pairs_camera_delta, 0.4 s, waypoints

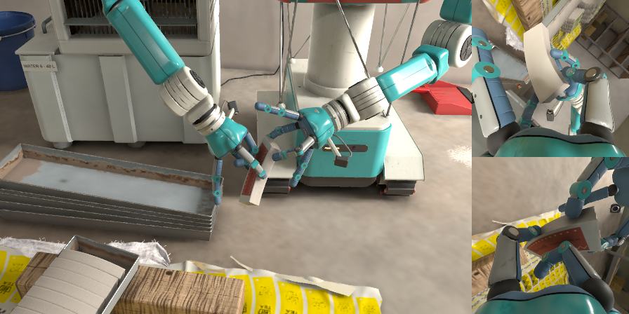R 39 26 862, 63 68 37, 33 19 -92, 43, tips 0 -28 123, -17 0 79, 0 28 123, -97 0 108. L 71 -15 855, -88 47 -3, 25 42 -87, 50, tips 0 32 122, 96 0 108, 0 -31 122, -96 0 109. Camera 767, 0 -83 -55

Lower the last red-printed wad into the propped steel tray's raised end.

R: position x=+0 y=+0 z=+0 rotation rx=+0.0 ry=+0.0 rz=-0.1 grip=-14 thumb thumb_x=+0 thumb_y=+12 thumb_z=-5 index index_x=+0 index_y=+0 index_z=+0 middle middle_x=+0 middle_y=-15 middle_z=-5 ring ring_x=+0 ring_y=+0 ring_z=+0 | L: position x=+1 y=+1 z=+1 rotation rx=+0.0 ry=+0.0 rz=-0.1 grip=+8 thumb thumb_x=+0 thumb_y=+3 thumb_z=+1 index index_x=-1 index_y=+0 index_z=+0 middle middle_x=+0 middle_y=-3 middle_z=+0 ring ring_x=+0 ring_y=+0 ring_z=+0
